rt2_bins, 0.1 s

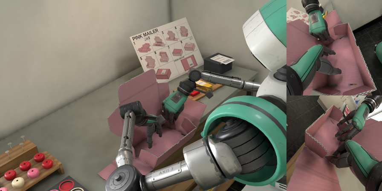R 505 -102 45, 26 -2 -97, 7 100 0, 0, tips 15 40 124, 16 53 126, 6 45 63, -10 43 56, -22 42 51. L 478 45 56, 0 1 -100, -23 97 1, 66, tips 15 -15 128, 21 -90 128, 4 -101 126, -12 -102 122, -28 -101 104. Base. Camera -194 723 808, 62 -60 -50, -73 -68 -9

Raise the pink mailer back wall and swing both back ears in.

0 128 128 128 128 128 128 255 128 128 128 128 128 128 128 128 128 128 128 128 128 128 128 127 129 135 127 129 132 0 128 133 126 128 124 125 128 124 126 128 124 126 128 126 126 128 128 128
